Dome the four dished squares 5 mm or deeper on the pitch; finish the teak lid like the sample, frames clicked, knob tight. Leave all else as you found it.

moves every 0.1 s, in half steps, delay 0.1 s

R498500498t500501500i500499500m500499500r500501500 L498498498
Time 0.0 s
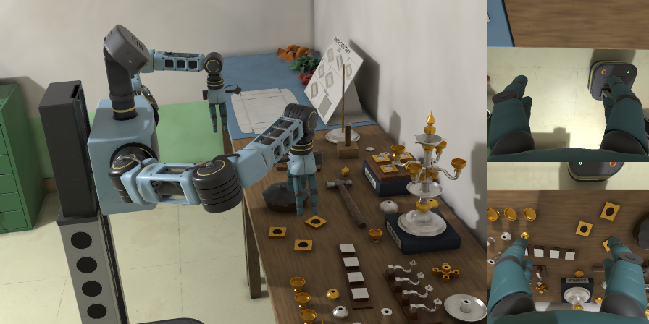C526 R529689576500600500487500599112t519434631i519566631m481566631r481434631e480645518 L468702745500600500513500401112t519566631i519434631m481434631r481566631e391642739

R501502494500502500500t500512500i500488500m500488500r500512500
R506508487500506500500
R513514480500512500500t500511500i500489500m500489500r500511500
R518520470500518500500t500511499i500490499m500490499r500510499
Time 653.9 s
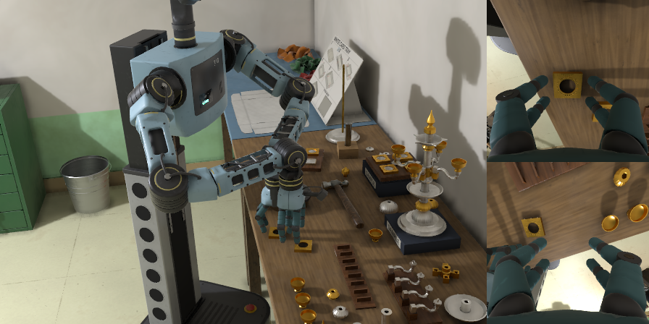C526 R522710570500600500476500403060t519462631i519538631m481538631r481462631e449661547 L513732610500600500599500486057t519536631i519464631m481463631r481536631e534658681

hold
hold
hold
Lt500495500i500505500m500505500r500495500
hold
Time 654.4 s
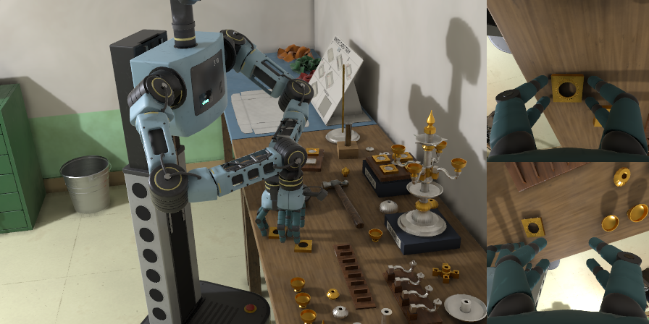C526 R522710571500600500476500403060t519462631i519538631m481538631r481462631e449661547 L513734610500600500599500486056t519536631i519464631m481463631r481536631e533659681

Lt500495500i500505500m500505500r500495500
Lt500495500i500505500m500505500r500495500
Lt500495500i500505500m500505500r500495500
Lt500495500i500506500m500505500r500495500
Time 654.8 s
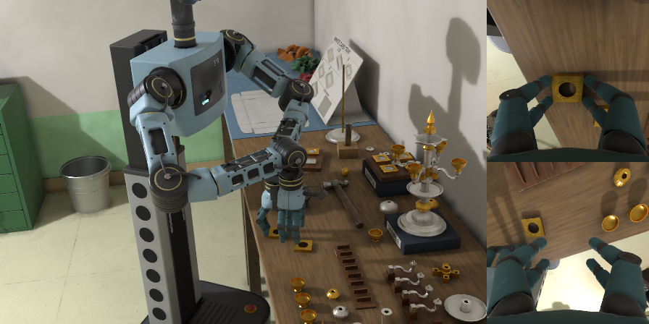C526 R522710571500600500476500403060t519462631i519538631m481538631r481462631e449661547 L513734610500600500599500486044t519530631i519469631m481469631r481531631e533659681

Lt500500499i500501500m500501500r500495500
Lt500494499i500510498m500510498r500491498
hold
Lt500494499
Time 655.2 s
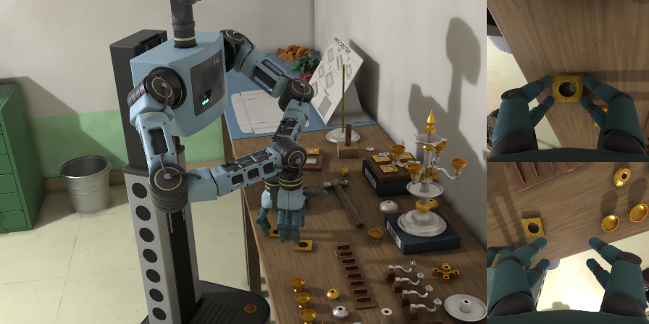C526 R522710571500600500476500403060t519462631i519538631m481538631r481462631e449661547 L513734610500600500599500486039t519527631i519472631m481472631r481527631e533659681

L499502504t500494499i500509498m500509498r500491498
Lt500494499i500509498m500509498r500492498
Lt500494499i500509498m500509498r500491498
Li500510498m500510498r500490498
Lt500493498i500511497m500511497r500488497
L499490504t500492498i500513496m500513496r500487496
L499464506t500491498i500514496m500514496r500486496
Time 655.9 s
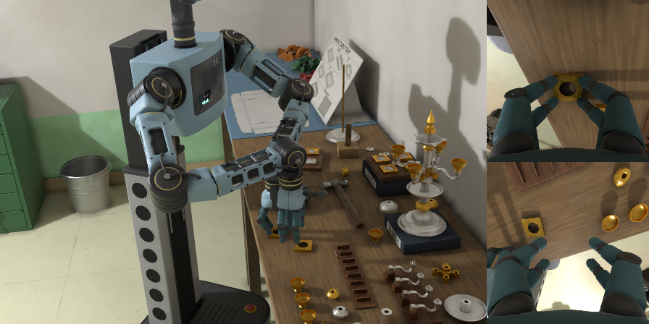C526 R522710571500600500476500403060t519462631i519538631m481538631r481462631e449661547 L513733610500600500599500486029t519523630i519478630m481477630r481522630e534659681

R506506515500498500500 L505430519499492504500t500490497i500515495m500515495r500485495e531470523
R515518538500496500500 L512402542499478510500t500489497i500517495m500517495r500483495
R527536566500490500500 L524392572498462516500t500488496i500518494m500518494r500482494
R539552594500486500500e558532545 L532398600497450520500i500519493m500519493r500481493
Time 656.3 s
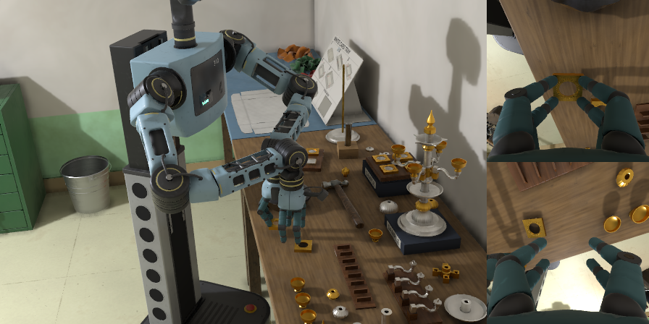C526 R523711572500600500477500403060t519462631i519538631m481538631r481462631e450662548 L514724612498600500599502490029t519523630i519478630m481477630r481522630e538656684

R540556601500484500500e562530549 L539416621497440522500t500487495i500521492m500521492r500480492
R536550588498486500500 L544438633499436520500t500486496i500522492m500522492r500478492
R524534562498490498500 L545460642499434518500t500485495i500523491m500523491r500477491
R511518534500494498500 L546480646502434516500i500524490m500524490r500476490
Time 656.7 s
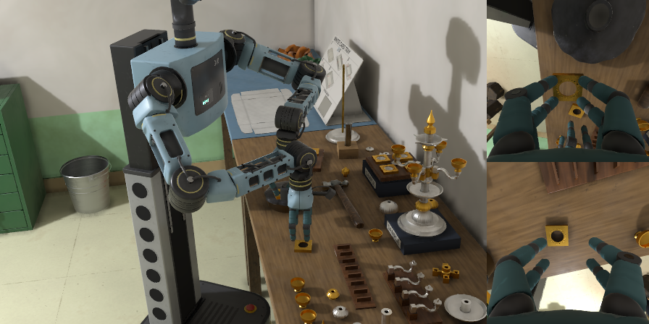C526 R529720587499600500485500401060t519462631i519538631m481538631r481462631e460667556 L520709630488599495597513521029t519522630i519478630m481477630r481522630e546652707

L546492648502434512500t500483494i500526489m500526489r500475489
L546498648505436509500i500527489m500527489r500474489
L546500648507438505500t500482493i500528488m500528488r500472488
L546500648508440503500t500481493i500529487m500529487r500471487
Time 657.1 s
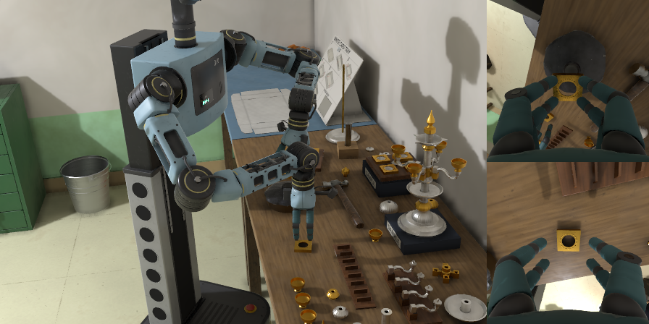C526 R531722592500600500488500401060t519462631i519538631m481538631r481462631e462668558 L528707654484598489581520556029t519522630i519478630m481477630r481522630e543649736

L546500648510442499500t500480492i500530486m500530486r500470486
L544502648510444497500i500531485m500531485r500469485
R498498500 L544508646513446494500t500479491i500532484m500532484r500468484
L544518644515448492500t500478491i500533484m500533484r500467484
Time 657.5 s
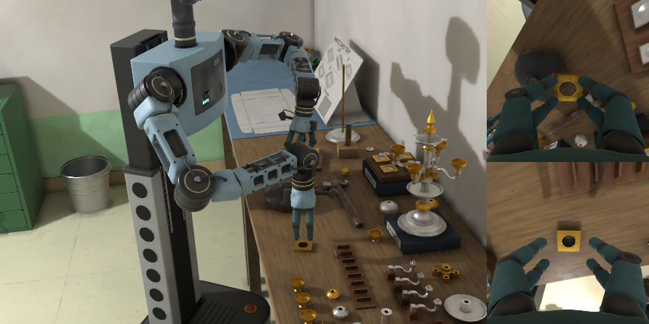C526 R531722592500600500488500401060t519462631i519538631m481538631r481462631e462668558 L536707679487598488557518580029t519522630i519478630m481477630r481522630e530639760

L541532637516452490500t500477491i500534483m500535483r500466483
L540546629518456488500t500476490i500536482m500536482r500465482
L533550612516464488500i500537481m500537481r500464481
L526544589514472490500t500475489i500538480m500538480r500463480
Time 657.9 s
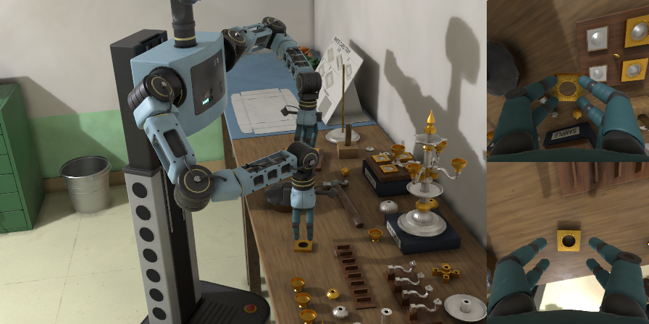C526 R531722592500600500488500401060t519462631i519538631m481538631r481462631e462668558 L544712703495600493532508594029t519522630i519478631m481477631r481522630e517630772

L518530559511482493500t500474488i500538478m500539478r500462479
L508516531507490495500i500539478r500461478
Lt500473487i500540476m500540476r500460477
Lt500472487i500541476m500541476r500459476
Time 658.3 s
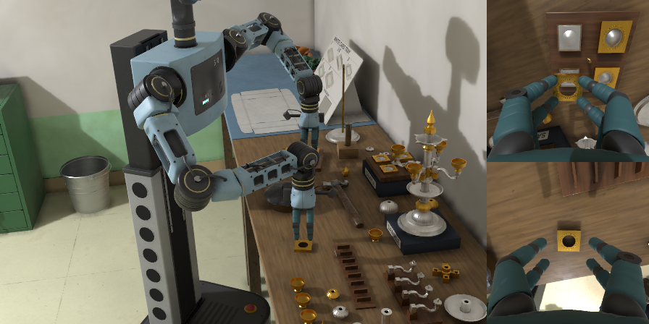C526 R531722592500600500488500401060t519462631i519538631m481538631r481462631e462668558 L548718715500600499520501598029t519522630i519477631m481477631r481522630e514627774

L498498500t500471486i500542474m500542474r500459475
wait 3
R498500498 L496498497
L497498495
hold
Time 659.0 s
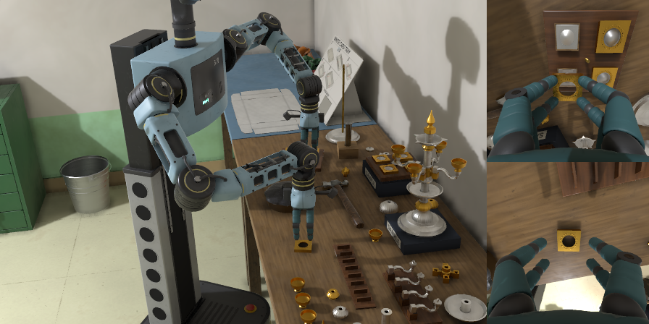C526 R531722592500600500488500401060t519462631i519538631m481538631r481462631e462668558 L548718715500600500519500598029t519522630i519477631m481477631r481522630e514627774

R496500497
hold
hold
hold
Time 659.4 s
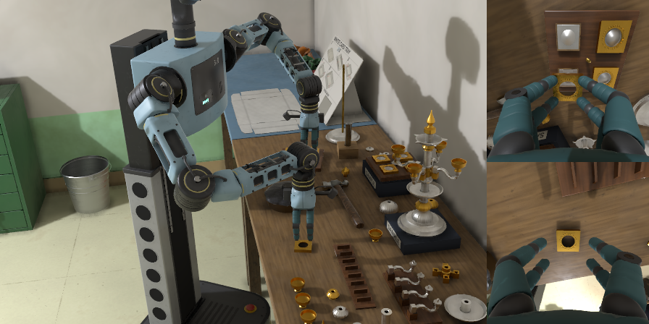C526 R531723591500600500488500401060t519462631i519538631m481538631r481462631e462668558 L548718715500600500519500598029t519522630i519477631m481477631r481522630e514627774

L498516500500498500500
L500536500
L500546500502496500500
L500542500
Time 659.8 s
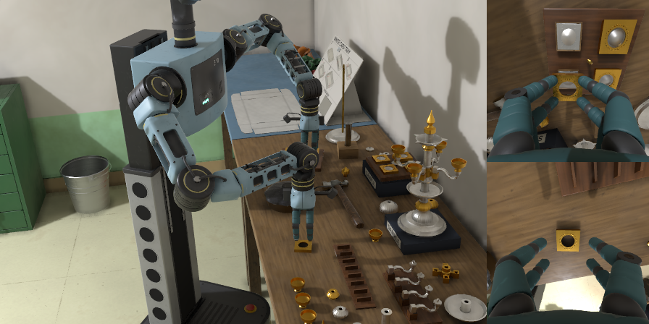C526 R531723591500600500488500401060t519462631i519538631m481538631r481462631e462668558 L548722715500600500518500598029t519522630i519477631m481477631r481522630e515628773

L498528500
R498498500 L498512500500500500500
hold
hold
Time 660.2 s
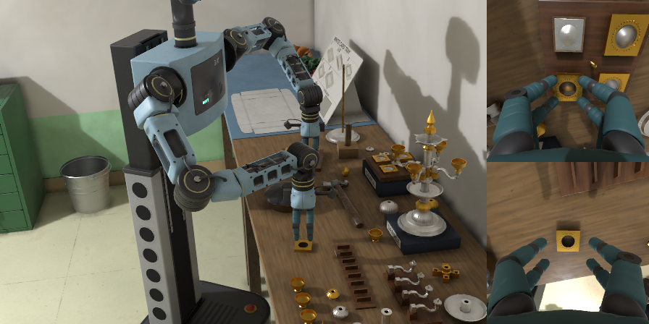C526 R531723591500600500488500401060t519462631i519538631m481538631r481462631e462668558 L548727715500600500517500598029t519522630i519477631m481477631r481522630e517631772

hold
L498500500
L498504500
L498508500
L496510499
L496512499
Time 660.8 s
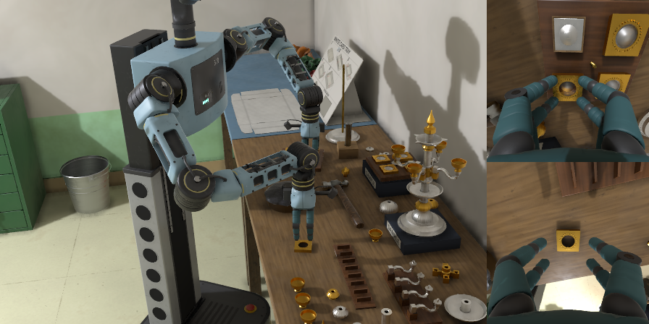C526 R531722591500600500488500401060t519462631i519538631m481538631r481462631e462668558 L548727715500600500517500598029t519522630i519477631m481477631r481522630e517632772

L498514500
L498514500
L498516500
L498520500
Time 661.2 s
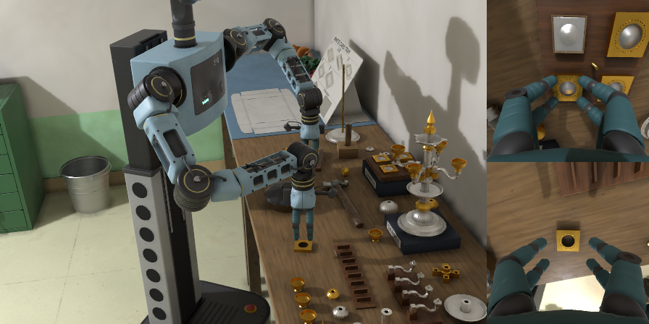C526 R531722591500600500488500401060t519462631i519538631m481538631r481462631e462668558 L548729715500600500517500598029t519522630i519478631m481477631r481522630e517632771

L498524500
L500498500
hold
hold
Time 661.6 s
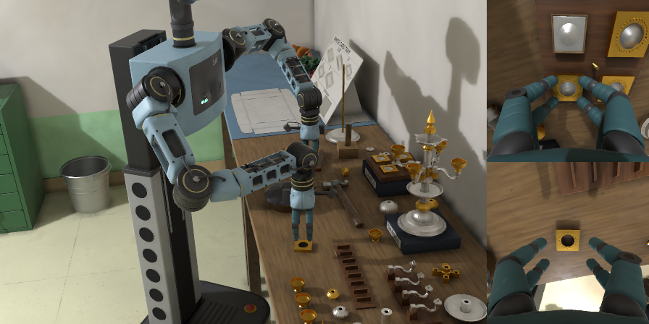C526 R531722591500600500488500401060t519462631i519538631m481538631r481462631e462668558 L548729715500600500517500598029t519522630i519478630m481477630r481522630e518633771

hold
hold
hold
L496498499t500475489i500538479m500538479r500462479
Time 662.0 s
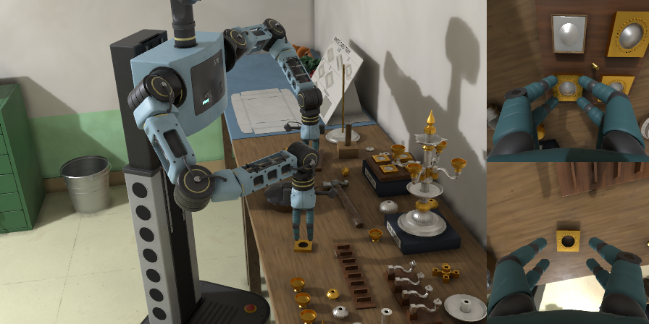C526 R531722591500600500488500401060t519462631i519538631m481538631r481462631e462668558 L548729715500600500517500598029t519522630i519478630m481477630r481522630e517632771

Lt500489496i500520492m500520492r500480492
Lt500507500i500496500m500496500r500504500
Lt500514501i500486501m500487501r500514501
Lt500516501i500484501m500484501r500516501
L498500500t500509501m500485501r500513501
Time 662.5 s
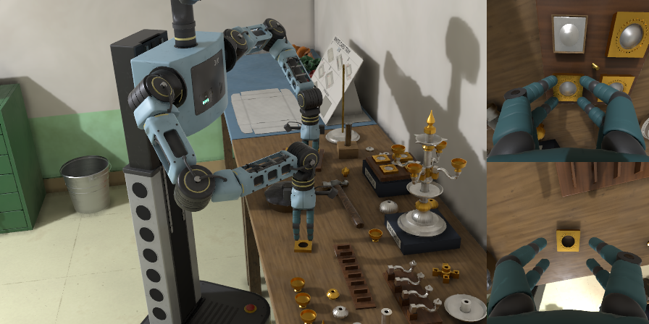C526 R531722591500600500488500401060t519462631i519538631m481538631r481462631e462668558 L548729715500600500517500598036t519527630i519475630m481475630r481525630e517632771

Li500495500m500494500r500505500
Lm500499500
hold
Lm500501500
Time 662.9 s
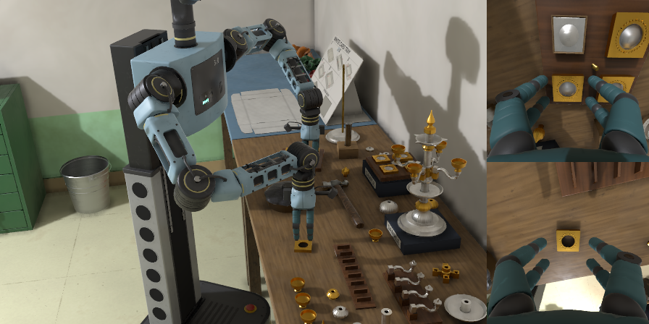C526 R531722591500600500488500401060t519462631i519538631m481538631r481462631e462668558 L548729715500600500517500598057t519537631i519463631m481463631r481536631e518632771

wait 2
L498472500
L500446500
L502434498
L503440496
L503460494
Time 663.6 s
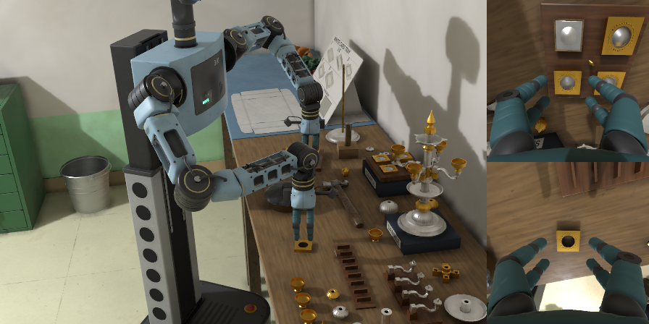C526 R531722591500600500488500401060t519462631i519538631m481538631r481462631e462668558 L549723715500600500517500598057t519537631i519463631m481463631r481536631e516629773

hold
L500494498
hold
hold
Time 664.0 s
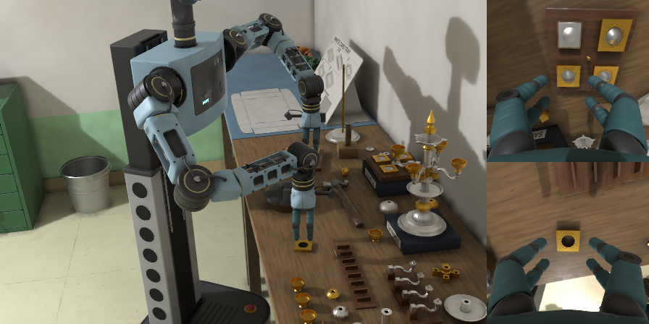C526 R531722591500600500488500401060t519462631i519538631m481538631r481462631e462668558 L549718715500600500517500598057t519537631i519463631m481463631r481536631e515628773

hold
R496514499500502500500
R494528499
R494546499500504500500
R494552499
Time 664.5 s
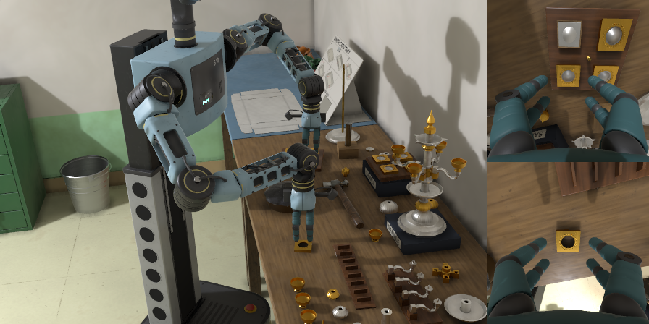C526 R531724591500600500487500401060t519462631i519538631m481538631r481462631e462669558 L549718715500600500517500598057t519537631i519463631m481463631r481536631e515628773

R496548499
R496538499
R496524499
hold
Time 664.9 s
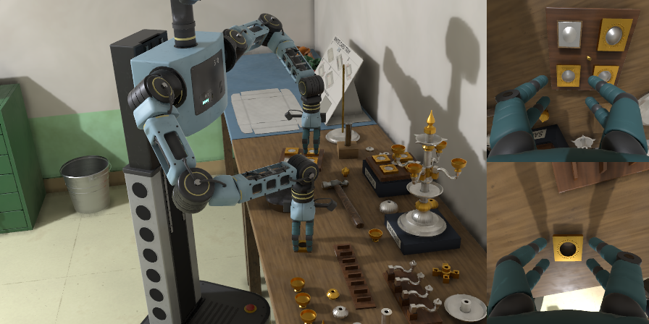C526 R530732591500600500486500401060t519462631i519538631m481538631r481462631e461671560 L549718715500600500517500598057t519537631i519463631m481463631r481536631e515628773

hold
hold
hold
Rt500505500i500495500m500495500r500505500
hold
